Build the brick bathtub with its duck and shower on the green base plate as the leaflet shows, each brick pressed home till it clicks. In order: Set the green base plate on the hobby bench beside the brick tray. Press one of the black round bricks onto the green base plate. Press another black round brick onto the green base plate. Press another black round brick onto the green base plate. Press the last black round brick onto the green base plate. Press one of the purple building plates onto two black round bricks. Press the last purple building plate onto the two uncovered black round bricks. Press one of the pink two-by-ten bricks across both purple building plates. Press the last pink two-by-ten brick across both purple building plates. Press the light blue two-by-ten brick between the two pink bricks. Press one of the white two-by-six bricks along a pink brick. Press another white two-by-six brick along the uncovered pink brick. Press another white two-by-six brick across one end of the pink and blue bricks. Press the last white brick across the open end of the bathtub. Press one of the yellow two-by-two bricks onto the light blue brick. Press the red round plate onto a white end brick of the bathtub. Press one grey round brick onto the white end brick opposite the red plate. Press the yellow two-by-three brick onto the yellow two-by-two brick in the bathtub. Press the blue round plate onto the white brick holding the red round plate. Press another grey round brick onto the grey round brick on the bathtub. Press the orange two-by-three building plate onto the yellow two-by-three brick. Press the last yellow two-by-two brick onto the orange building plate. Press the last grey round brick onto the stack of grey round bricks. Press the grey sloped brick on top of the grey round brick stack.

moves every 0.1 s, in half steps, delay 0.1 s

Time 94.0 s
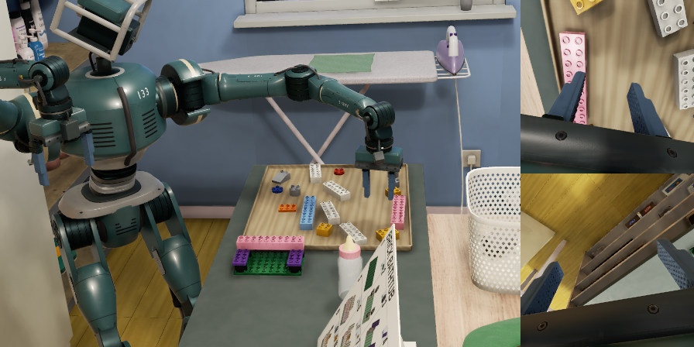C523 R389652630500600500561500579110e320605658 L563712703499600500405499532050e517652764

L543520521500476498500
L521516509500488500500
hold
L500500500
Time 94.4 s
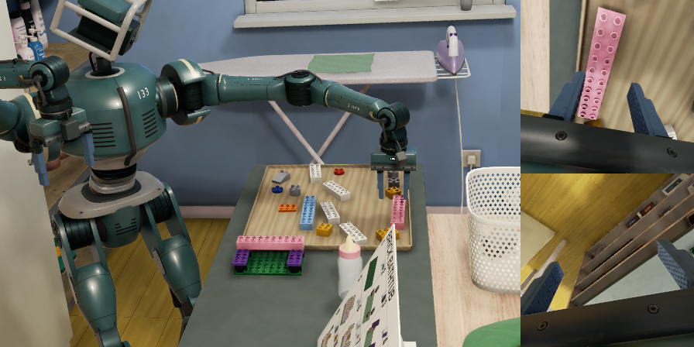C523 R389652630500600500561500579110e320605658 L570715707499600500401499517050e517654760

hold
L504504501
L513524504500502498500
L521542507500504498500
L517548506
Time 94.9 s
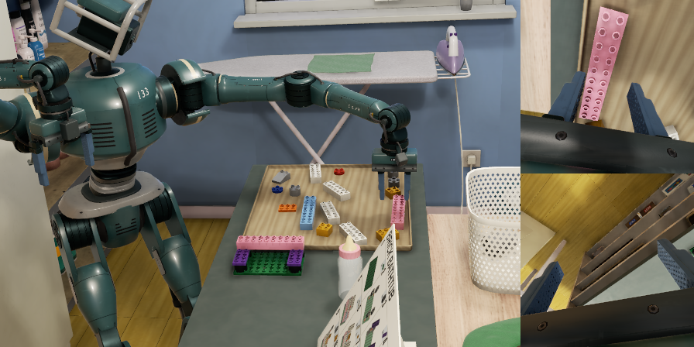C523 R389652630500600500561500579110e320605658 L571717708500600500402500518050e516655759

L506540501
L500522500
L500508500
hold
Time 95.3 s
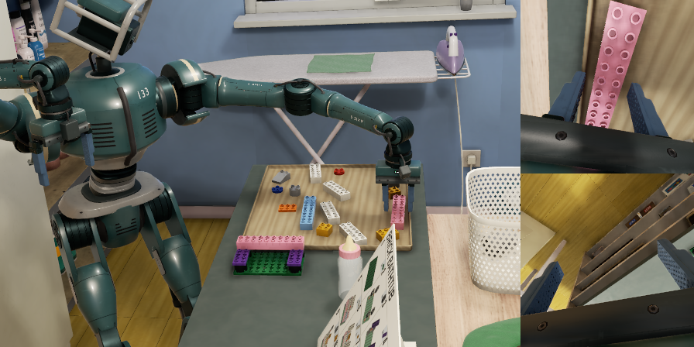C523 R389652630500600500561500579110e320605658 L573725709500600500402500519050e516659756

L500500498502500500469
hold
hold
hold
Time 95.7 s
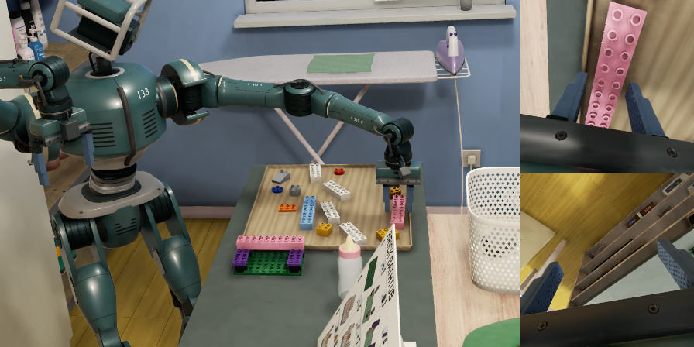C523 R389652630500600500561500579110e320605658 L573725708501600501402500519041e516659756

hold
hold
hold
hold
L500480500
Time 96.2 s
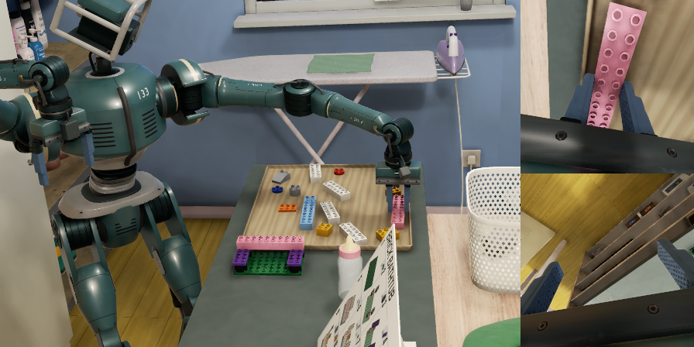C523 R389652630500600500561500579110e320605658 L573725708501600501402501519030e516659756

L498458498498502500500
L482444488498508500500
L465444476500518500500
L436460456502534500500
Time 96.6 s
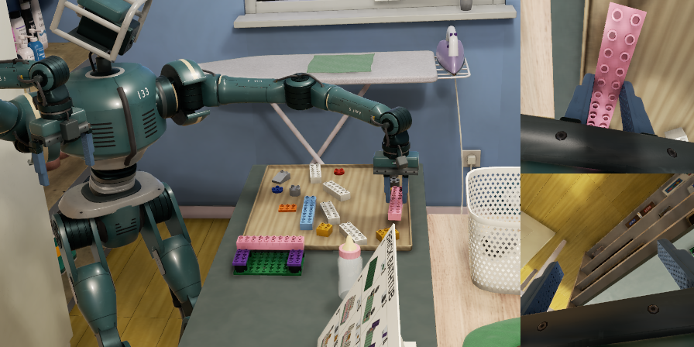C523 R389652630500600500561500579110e320605658 L571717707501600500403501523030e516656758

L411478439500544500500e504478512
L400490431500550500500e500480500
L398492429500552502500
L398494429500552502500
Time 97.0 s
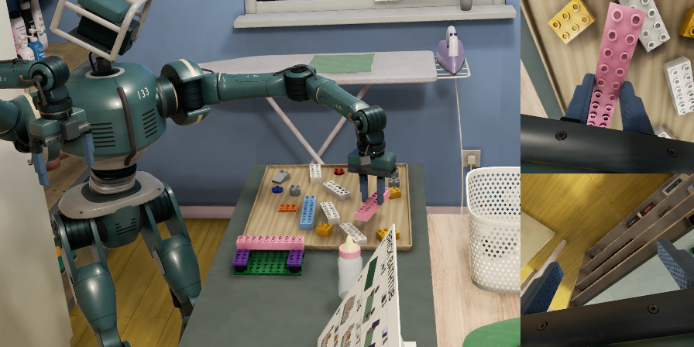C523 R389652630500600500561500579110e320605658 L553712694502600500415501553030e517651761

L398492429500552502500
L398492429500552500500
L400492429500552500500
L400494429500552500500
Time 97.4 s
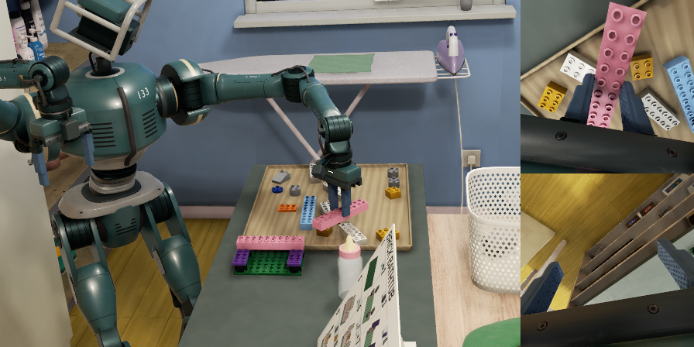C523 R389652630500600500561500579110e320605658 L531710679501600500441501581030e515650755

L400494429500550500500
L400494431500550500500
L398494429500552502500
L400494429500552502500e460490429
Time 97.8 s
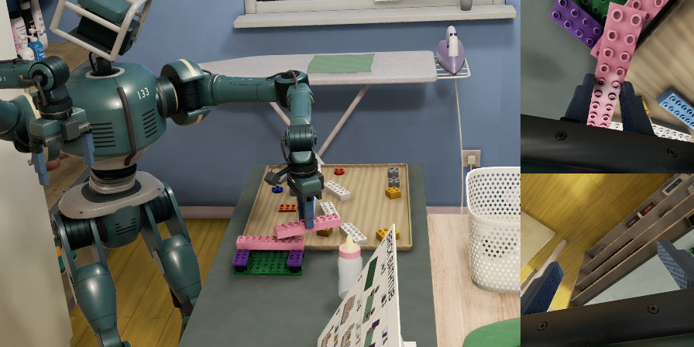C523 R389652630500600500561500579110e320605658 L510709665501600500475500597030e511649742

L402496432500550500500e457490431
L420508444498540500500
L440522460498530500500
L469534476500516500500
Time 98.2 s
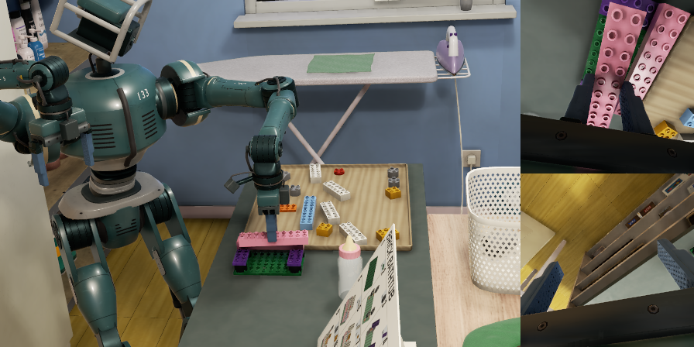C523 R389652630500600500561500579110e320605659 L491710652501600500507500600030e502648728

L484536488500508500500
L496524497
hold
hold
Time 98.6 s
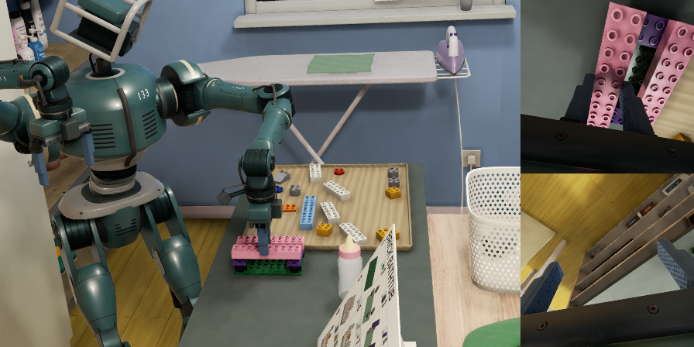C523 R389652630500600500561500579110e320605659 L488716649501600499514500599030e500652724

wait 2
L500506500502500500500
L500510500502502500500
L498512500
L500510500
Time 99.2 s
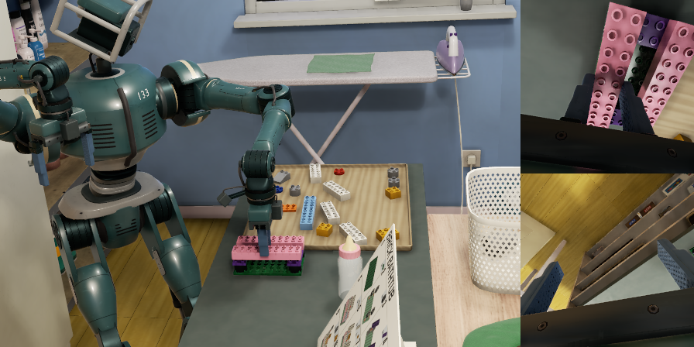C523 R389652630500600500561500579110e320605659 L488717650501600500514499599030e499652724

L500516502502500500500
L503524504
L503534506504500501500
L503542506
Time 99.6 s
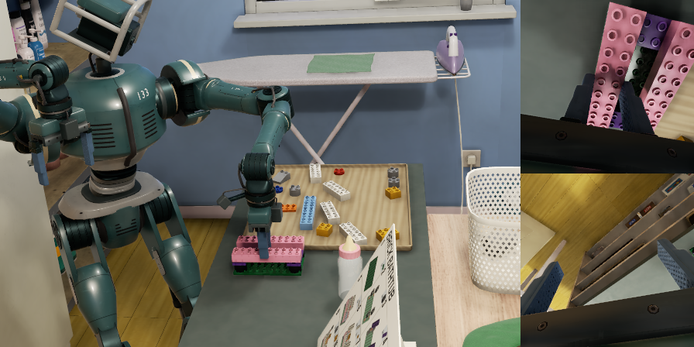C523 R389651630500600500561500579110e320605659 L487718650501600500514499599030e499653723

L503538506
hold
hold
L503520504504500501500
L500504500502500500500
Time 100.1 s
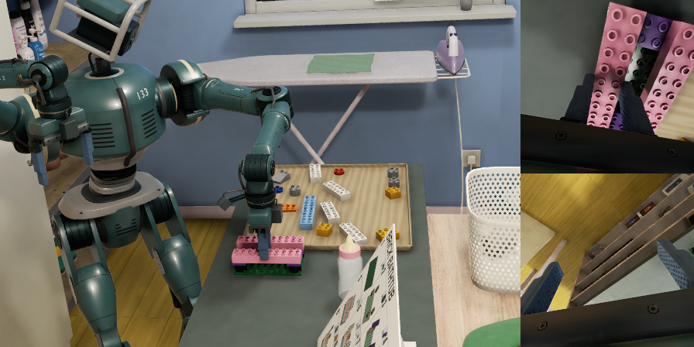C523 R389652631500600500561500579110e320605658 L487719650501600500514500599030e499654723

L500500500
L500500500500500500511
hold
hold
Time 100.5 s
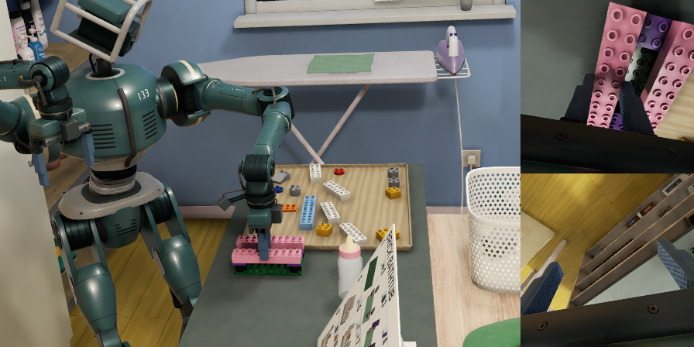C523 R389652630500600500561500579110e320605659 L487719649501600501514499599031e499653723

hold
L500496500
L500474502500498500500
L503452508500494500500
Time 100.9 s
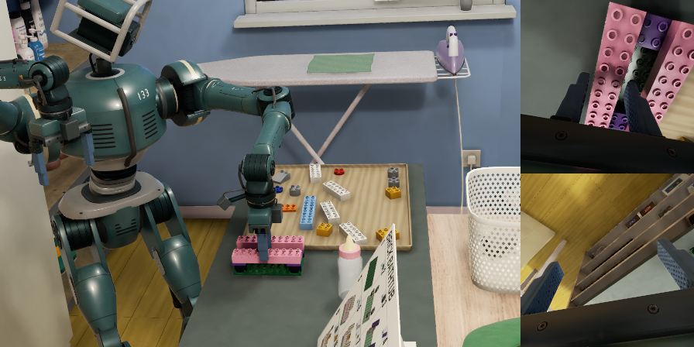C523 R389652630500600500561500579110e320605659 L488718650501600500514499599041e499653723

L512448529500480500500
L521462552500466500494
L532482574500450502500
L536500588500440502500
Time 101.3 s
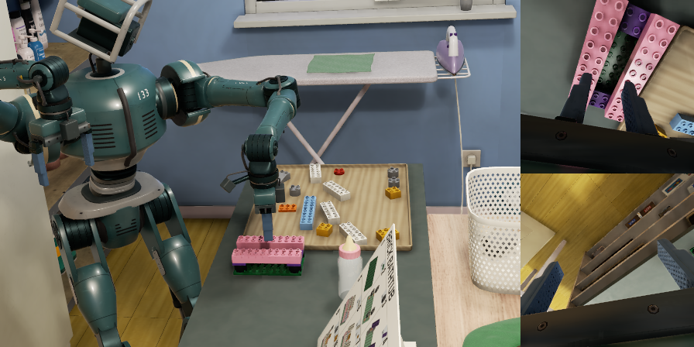C523 R389652630500600500561500579110e320605659 L491709657501600500496500600035e504648729

L539508594500436500500
L539510594500436500500
L539510594502436500500
L539510594502436502500
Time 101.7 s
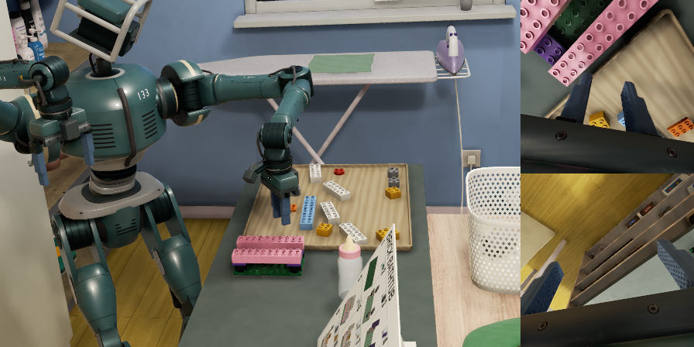C523 R389652630500600500561500579110e320605659 L499710677501600500452500588035e513648748

L539510594500434502500e519500594
L538510592500434500500
L538510592500436500500
L536510592500438500500
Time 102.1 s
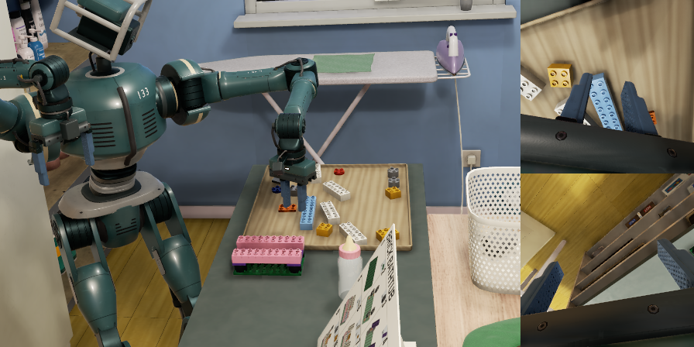C523 R389652630500600500561500579110e320605658 L507712696500600500417500556035e517648769

L533508582502444500500
L529510569502452500500
L521518550502464500500
L515524534500476500500
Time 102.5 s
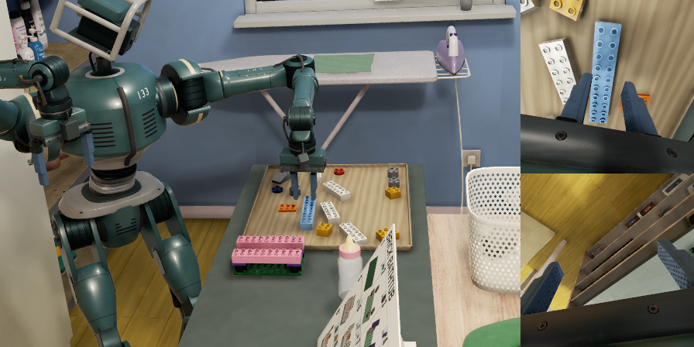C523 R389652630500600500561500579110e320605658 L514714712500600500402500520035e517651787

L509516519500488500500
hold
L500500500
hold
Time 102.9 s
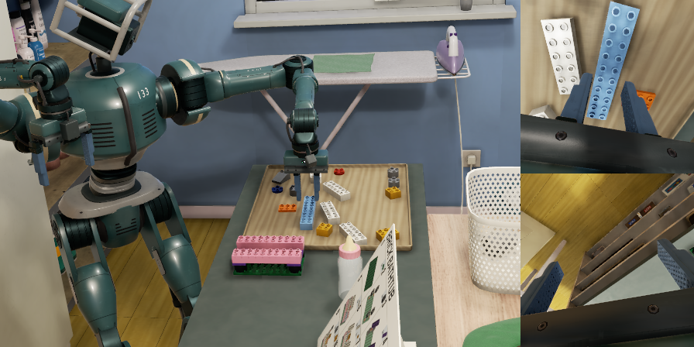C523 R389652630500600500561500579110e320605658 L516717716500600500401500512035e516653792

L500504498
L500516498
L498530498500500498500
L500532500
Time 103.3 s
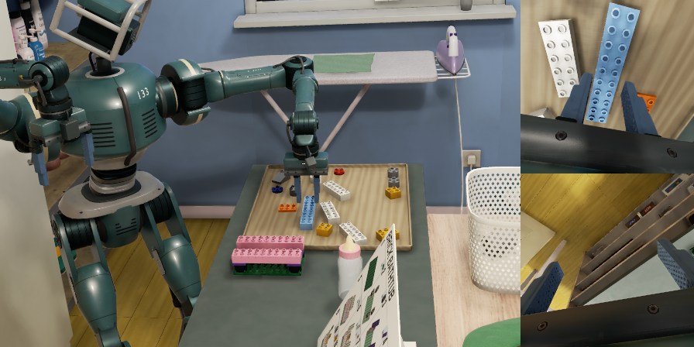C523 R389652630500600500561500579110e320605658 L516719716500600500401500512035e516653791

L500526500
L500514500
hold
hold
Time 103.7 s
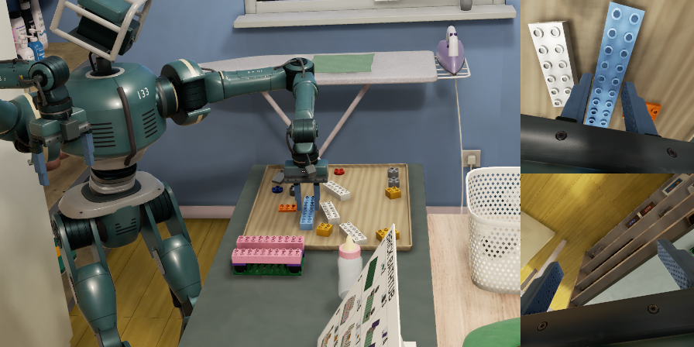C523 R389652630500600500561500579110e320605658 L516723716501600500401501512035e516654790

L500500500500500500477
hold
hold
hold
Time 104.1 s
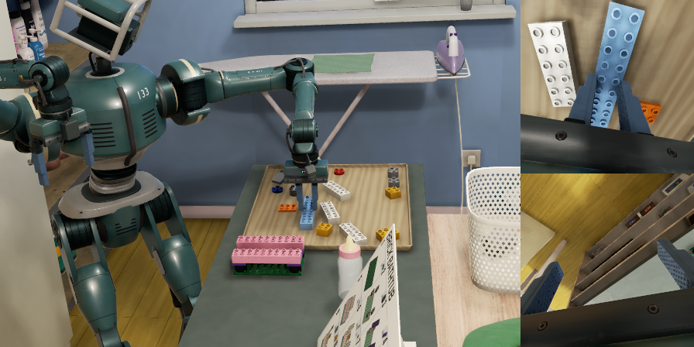C523 R389652630500600500561500579110e320605658 L516724716501600500401501512025e516654790

hold
hold
L499480496500502500500
L497462490500506500500
L489456477500518500500
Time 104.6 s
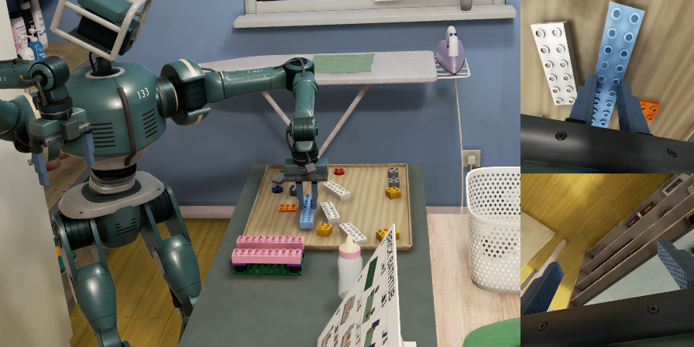C523 R389652630500600500561500579110e320605658 L516721715501600500401501513024e516654790

L481460464500530500500e505480463
L477470445500542500500
L471478431500552500500
L466482426500558500500
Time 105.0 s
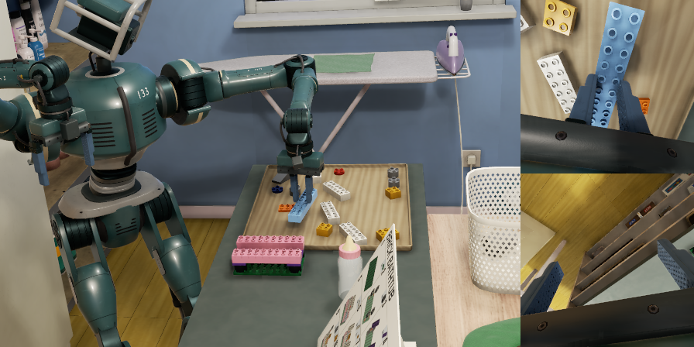C523 R389652630500600500561500579110e320605658 L511714706501600500407501537024e517650784

L466482424500560500500
L466484424500560500500
L466484424500558500500
L468484426500558500500
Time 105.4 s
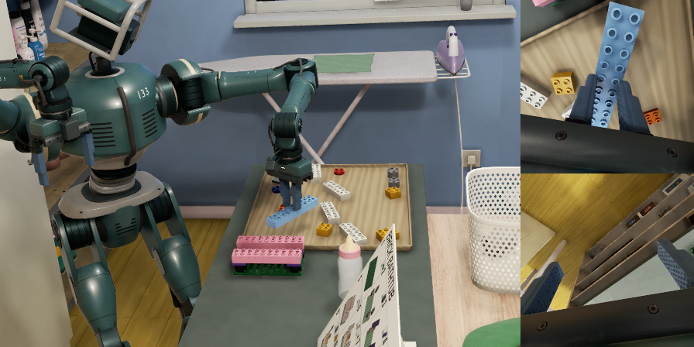C523 R389652630500600500561500579110e320605658 L504710690501600500432501573024e517648767

L468484426498558500500e482486422
L466484424498560500500
L466482424500560500500
L466482426500558500500
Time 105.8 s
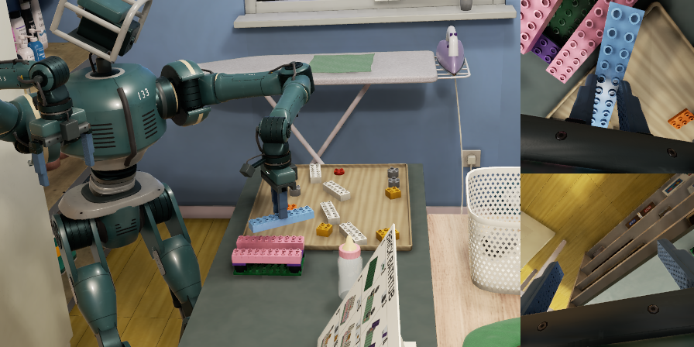C523 R389652630500600500561500579110e320605658 L497707674501600500469500595024e514646750

L468486428500556500500
L474498439500548500500
L480512454498538500500
L488524471498524500500
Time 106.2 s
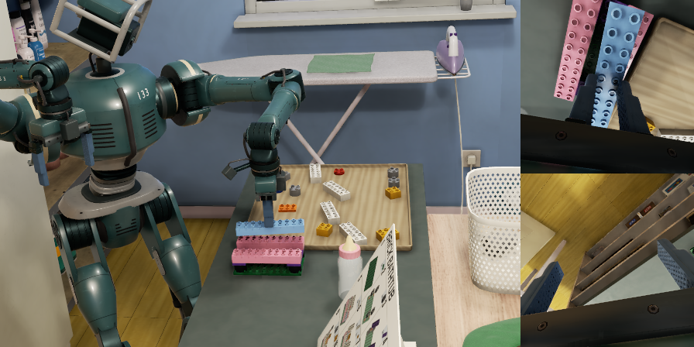C523 R389652630500600500561500579110e320605658 L490705660500600500506500600024e507646735

L494530485498512500500
L497522494500504500500
hold
L500500500
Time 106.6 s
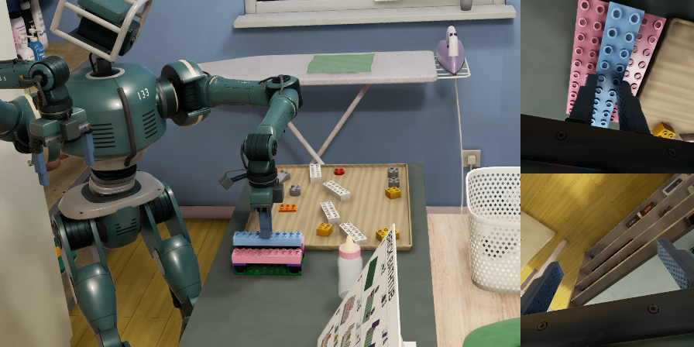C523 R389652630500600500561500579110e320605658 L489710657500600500514500599024e505649732

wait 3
L500504502502500498500
L502508502
L500512500
L500512498
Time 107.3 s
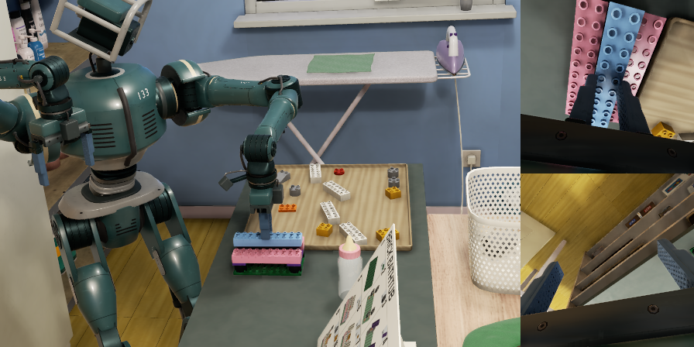C523 R389652630500600500561500579110e320605658 L489711658501600500514499599024e505649731

L500514500
L500512500
L500508500
L500502500
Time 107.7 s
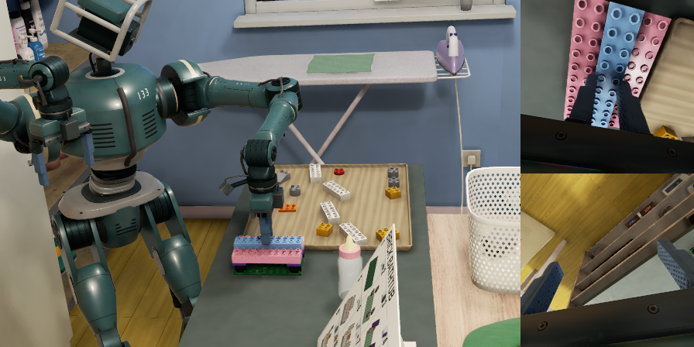C523 R389652630500600500561500579110e320605658 L489713657501600500514499599024e505650731

hold
hold
L500504500
L500508500
L500510500
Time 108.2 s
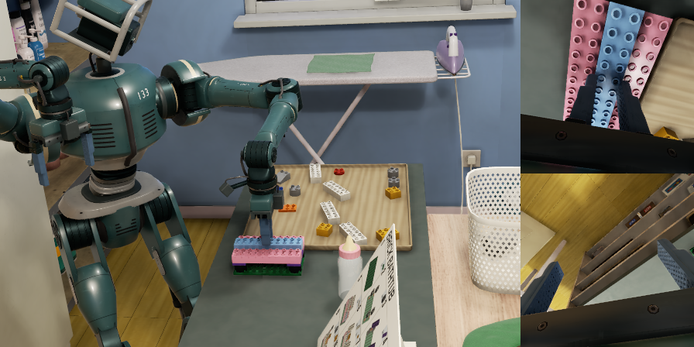C523 R389652630500600500561500579110e320605658 L489714657501600500514499599024e505650731

L500510500
L500508500
L500506500
hold
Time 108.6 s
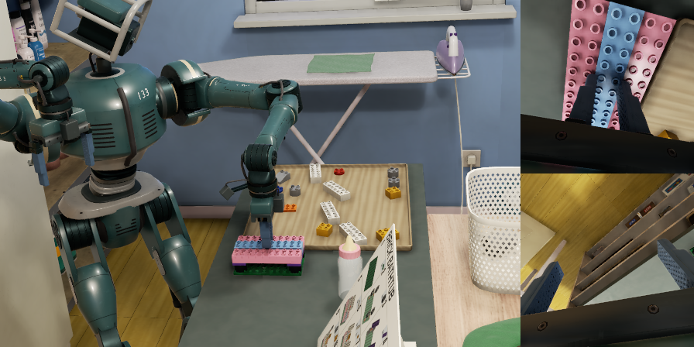C523 R389652630500600500561500579110e320605658 L489716657501600500514500599024e505651731

L500502500500500500510
L500502500500500500507
hold
hold
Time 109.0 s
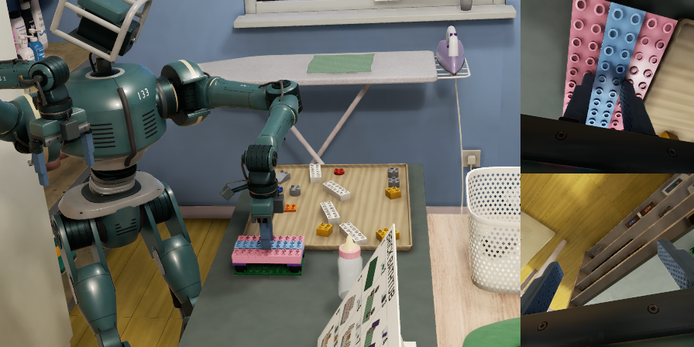C523 R389652630500600500561500579110e320605658 L489716657501600500514500599031e505652731

hold
L502492500
L502484500500500500481
L502486500
hold
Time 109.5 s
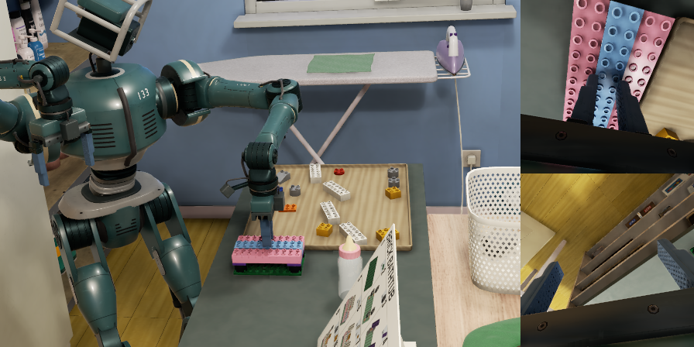C523 R389652630500600500561500579110e320605658 L489714657501600500514500599018e505651731

hold
hold
L500506500
L500512500
L500520502
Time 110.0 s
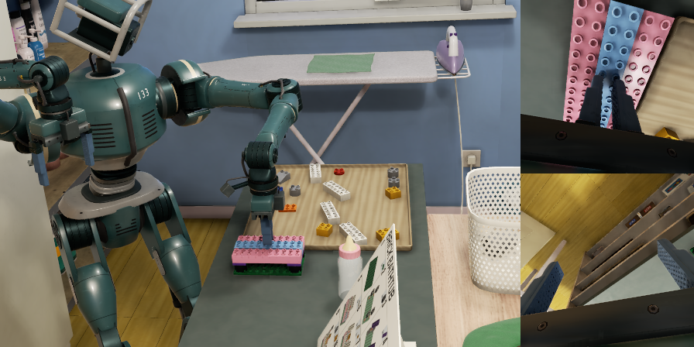C523 R389652630500600500561500579110e320605658 L489715657501600500514500599012e505651731

L501522504
L501530506502500500500
L501538508504500501500
L501538508506500501500
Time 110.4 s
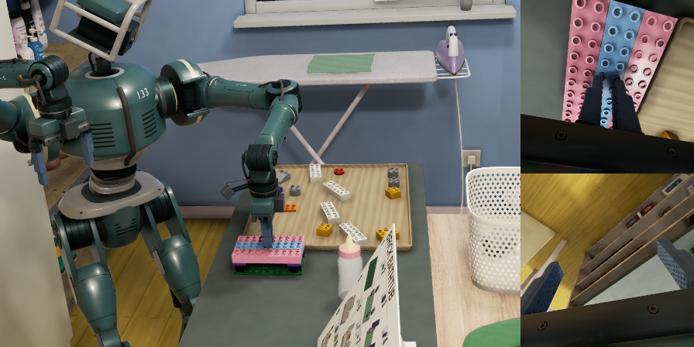C523 R389652630500600500561500579110e320605658 L489716657501600499514500599012e505652731

hold
hold
L501514504502500500500
L500492502
L503470510500496500500
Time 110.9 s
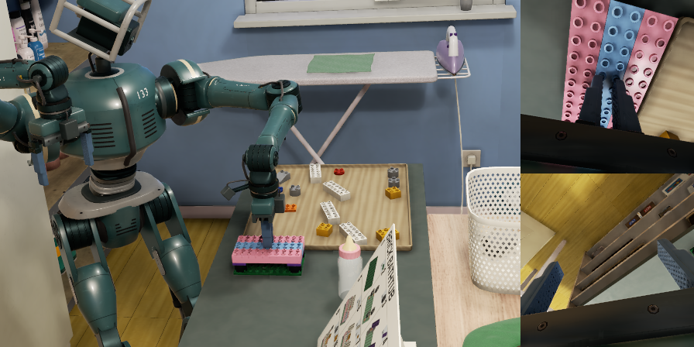C523 R389652630500600500561500579110e320605658 L489716657501600500514500599012e505652731

L505450522500490500500
L513458553500480500500e527472551
L523476582500468500537e536474574
L530494607500458500500e544490603
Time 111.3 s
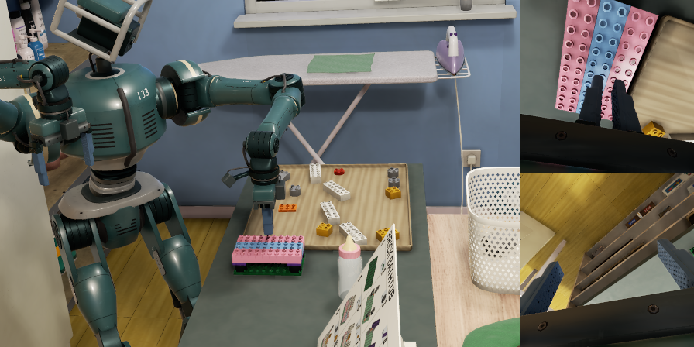C523 R389652630500600500561500579110e320605658 L491709663501600500507500600012e508648737

L532502621502450500500e539500614
L533506627502448500500
L533508627502448502500
L533506627500450502500
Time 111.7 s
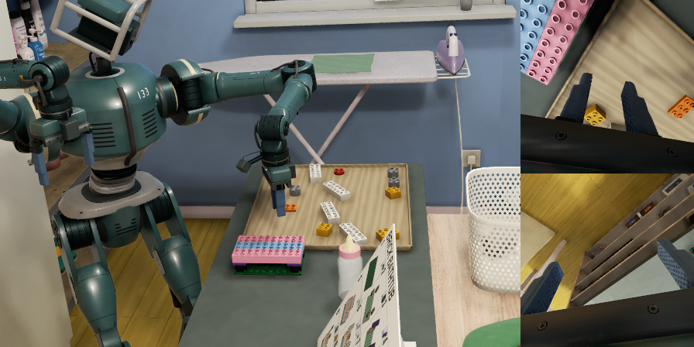C523 R389652630500600500561500579110e320605658 L498709687501600500473500596040e516647760

L535506628500448500500
L533506629502448500500
L533506627502450500500
L533506627502450502500
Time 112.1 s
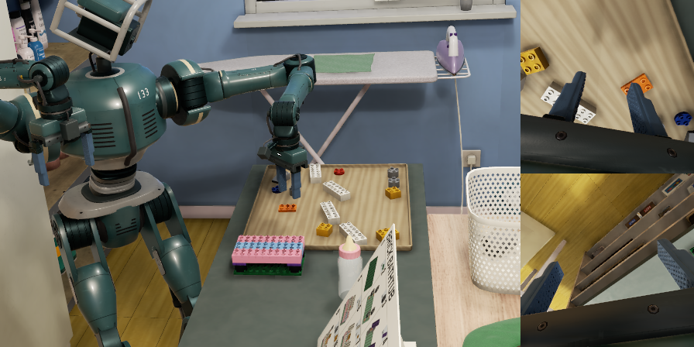C523 R389652630500600500561500579110e320605658 L505710714501600500439501580049e516651789

L535506627502448502500
L535508627502448500500
L533508625500450500500
L533506625500450500500e415536602
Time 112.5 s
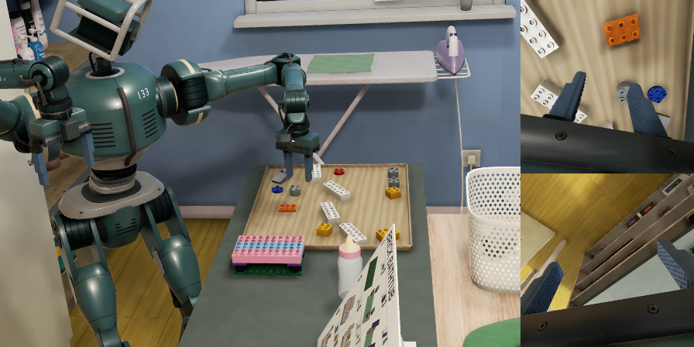C523 R389652630500600500561500579110e320605658 L512711740500600500414500552049e505657816

L533506625502450500500
L529508611502454500500
L525510596502462500500
L519514570500472500500
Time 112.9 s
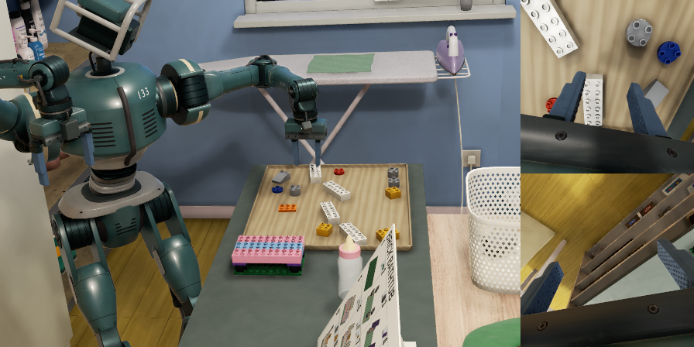C523 R389652630500600500561500579110e320605658 L519712766500600500402500518049e487663835

L515520549500480500500
L507516525
hold
Le502506498
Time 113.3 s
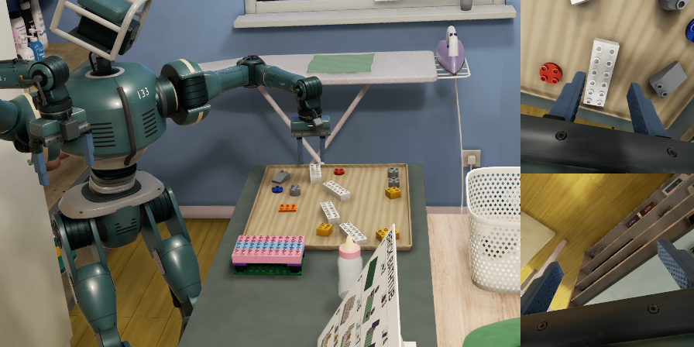C523 R389652630500600500561500579110e320605658 L522715777500600500400500503049e479664840

hold
hold
hold
hold
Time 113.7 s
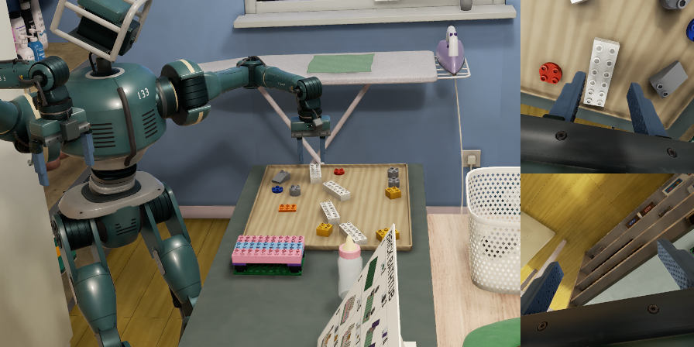C523 R389652630500600500561500579110e320605658 L522715777500600500400500503049e480665840

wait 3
L509526509500498500500
L516550516
L514554514
L505542505e498506500
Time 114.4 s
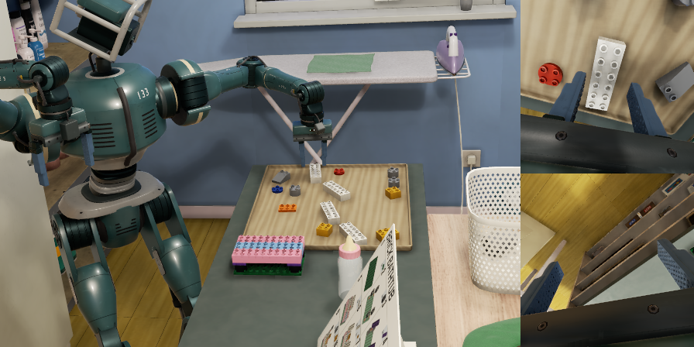C523 R389652630500600500561500579110e320605658 L524721779500600500400500502049e479664840

L500524500
hold
hold
L500500500500500500469
